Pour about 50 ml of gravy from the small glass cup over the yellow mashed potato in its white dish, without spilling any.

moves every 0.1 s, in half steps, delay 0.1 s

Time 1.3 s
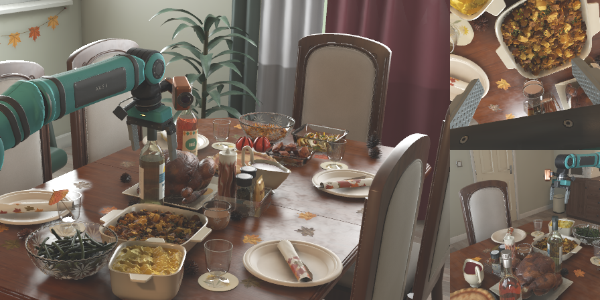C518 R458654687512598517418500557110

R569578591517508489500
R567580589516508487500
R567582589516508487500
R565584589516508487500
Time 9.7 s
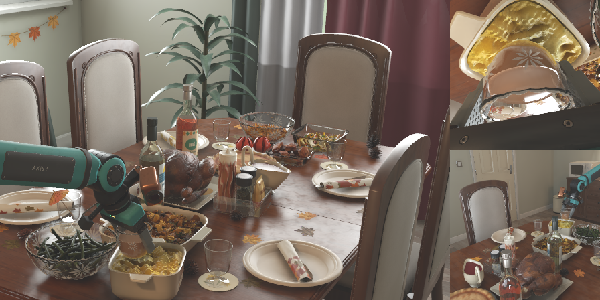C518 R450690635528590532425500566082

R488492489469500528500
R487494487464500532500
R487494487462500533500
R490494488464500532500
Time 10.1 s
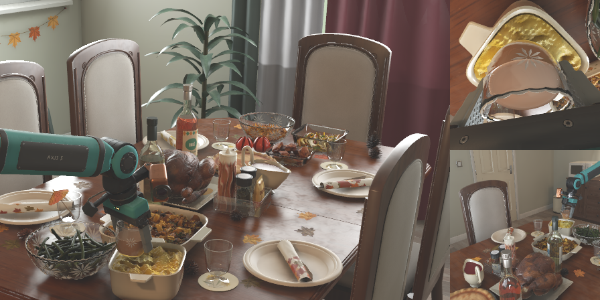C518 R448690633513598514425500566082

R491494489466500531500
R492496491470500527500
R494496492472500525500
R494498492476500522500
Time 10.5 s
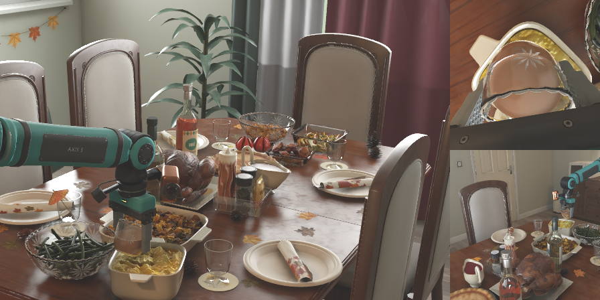C518 R447690632497600497425500566082

R495496494477500519500
R495498494480500516500
R497496497483500514500
R497496497487500513500
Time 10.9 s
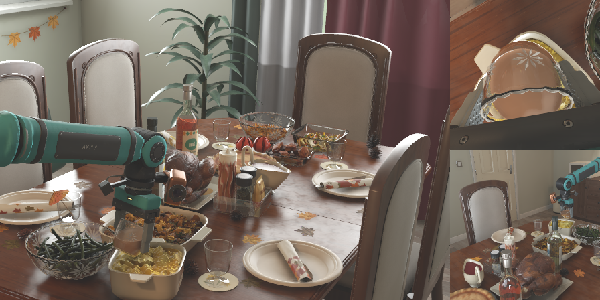C518 R446690631487598485425500566082

R497496497489500512500
R497496497489500509500
R497496497491500508500
R499498498492500506500
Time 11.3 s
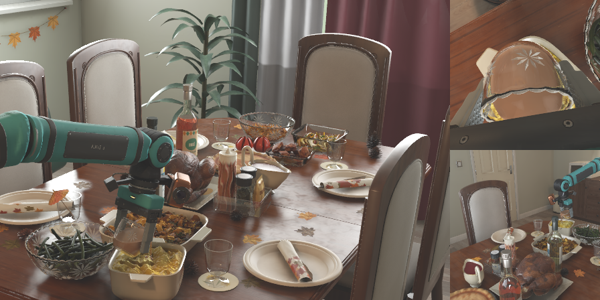C518 R446690631481596479425500566082

R499496498492500506500
R499496498494500505500
R499496498495500504500
R499496498497500503500
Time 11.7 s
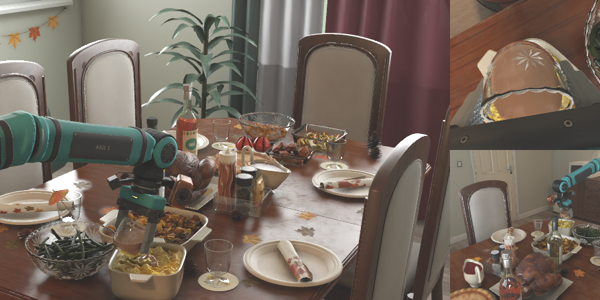C518 R446690631478594475425500566082

R499496498497500503500
R499496498497500503500
R499496498497500503500
hold
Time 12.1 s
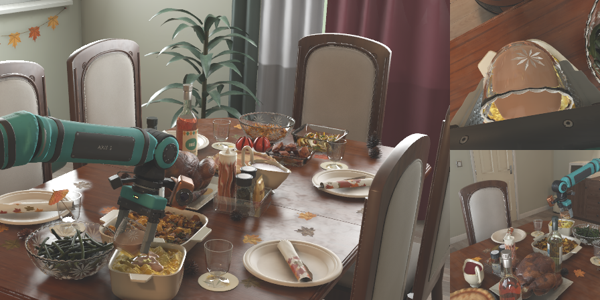C518 R446690631477594474425500566082

R497496500498500501500
R497496500498500501500
hold
R499498498498500501500
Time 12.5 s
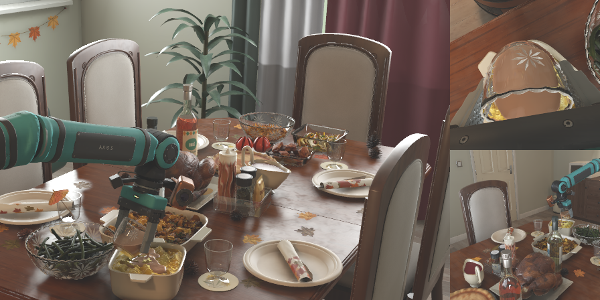C518 R446690631476593473425500566082

hold
hold
hold
R499494498506500495500
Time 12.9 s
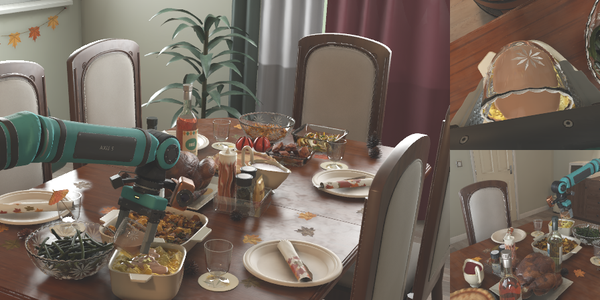C518 R446690631476593473425500566082

R500494500516500487500
R501494502524500478500
R503494503531500472500
R504494505536500468500
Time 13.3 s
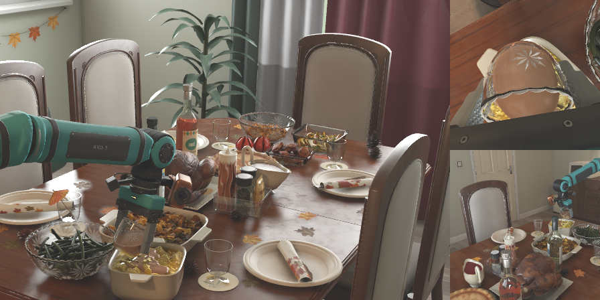C518 R447690631485597483425500566082

R505494506538500467500
R505494506538500467500
R505496509538500467500
R506496511538500467500
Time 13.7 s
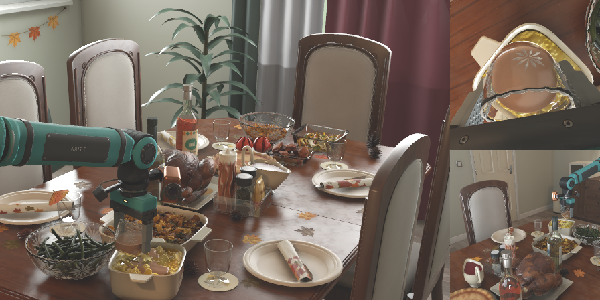C518 R448690632503600503425500566082

R509498511539500466500
R509498511539500466500
R509498511538500467500
R508498509531500472500
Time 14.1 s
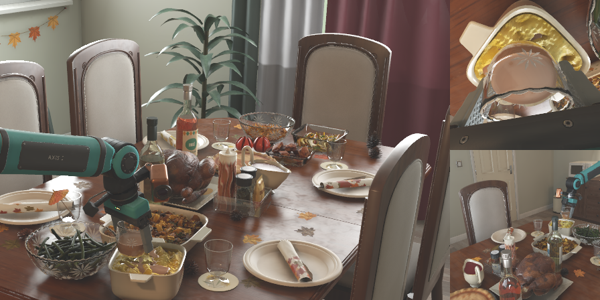C518 R449690634521595524425500566082

R506498508525500477500
hold
R500496503509500492500
R498496501
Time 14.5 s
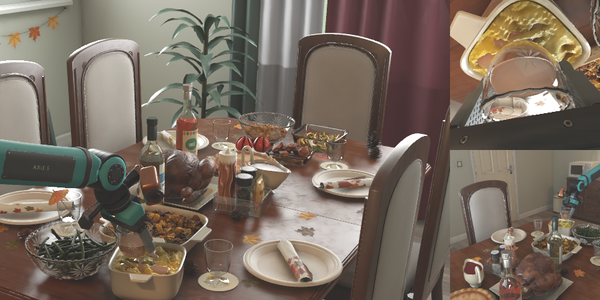C518 R450690636531589534425500566082

hold
hold
hold
hold
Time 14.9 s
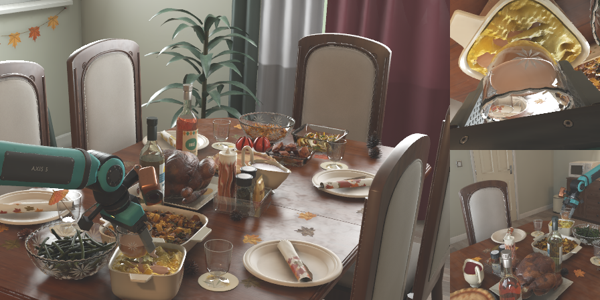C518 R450690636531589535425500566082

hold
hold
hold
hold
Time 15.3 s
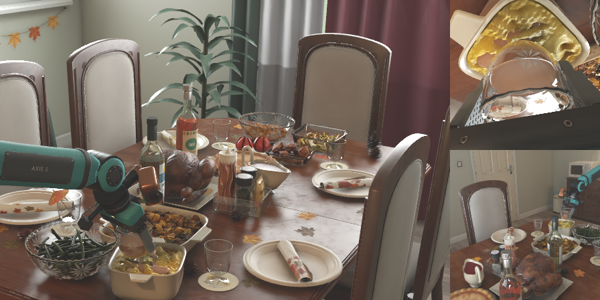C518 R450690636531589535425500566082

hold
hold
hold
hold
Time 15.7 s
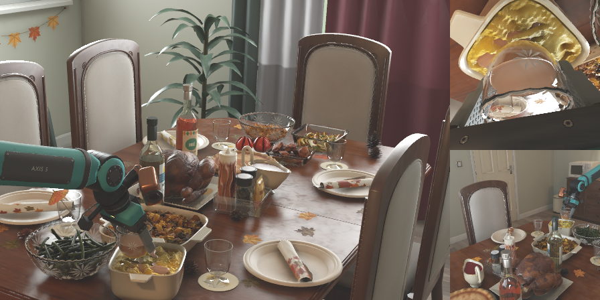C518 R450690636531589535425500566082

hold
hold
hold
hold
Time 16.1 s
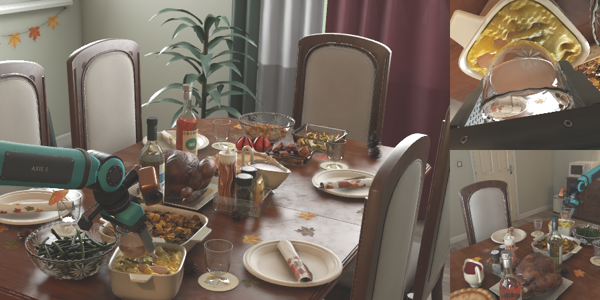C518 R450690636531589535425500566082

R496496495492500506500
R494494492484500513500
R491494489475500523500
R490492488469500528500
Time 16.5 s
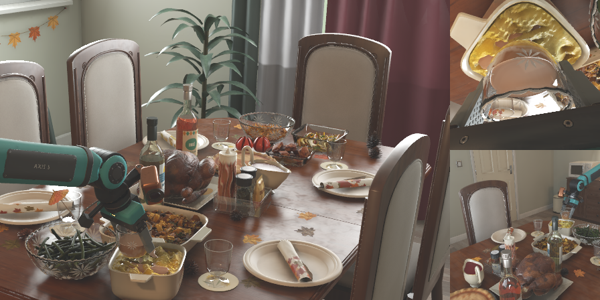C518 R450690635526592529425500566082

R489494486464500532500
R487494487461500534500
R487494487461500534500
R490496488461500534500
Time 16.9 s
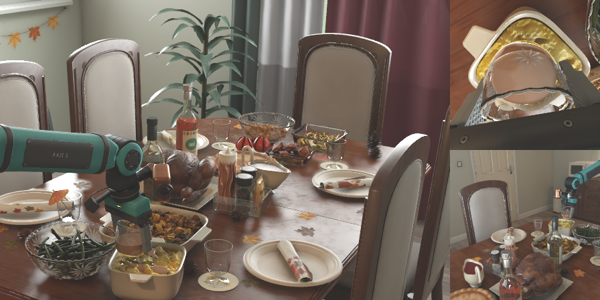C518 R448690633508599509425500566082

R491496489461500534500
R492496491461500534500
R494498492462500533500
R494498492466500531500
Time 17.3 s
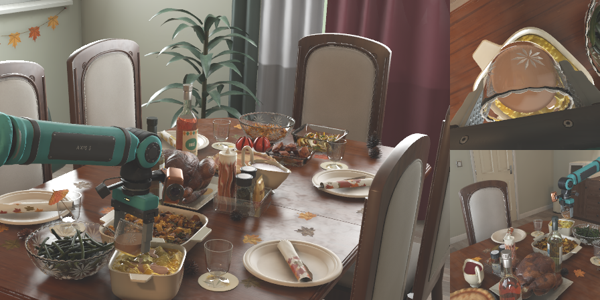C518 R447690631489599487425500566082

R495496494472500525500
R496496495478500520500
R497496497484500515500
R497496497489500509500
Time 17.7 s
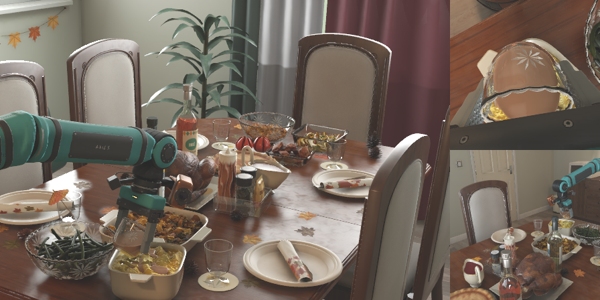C518 R446690631477594474425500566082

R499498498492500506500
hold
R499496498497500503500
R499496498
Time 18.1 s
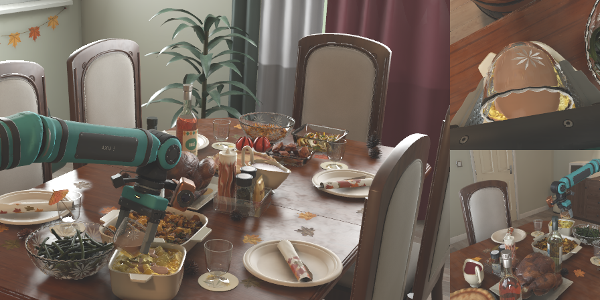C518 R446690631474592471425500566082

R499496498506500495500
R500496500516500487500
R501494502525500477500
R503494503533500471500
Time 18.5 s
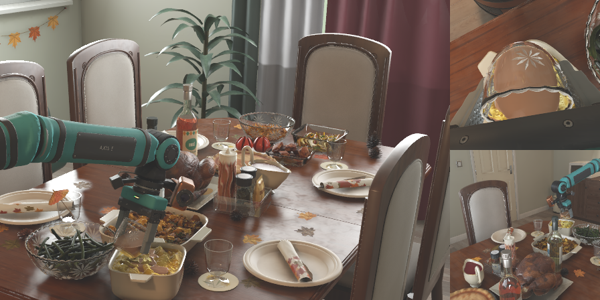C518 R446690631479595477425500566082

R502494506536500468500
R503494507539500466500
R506494508539500466500
R508494509541500464500
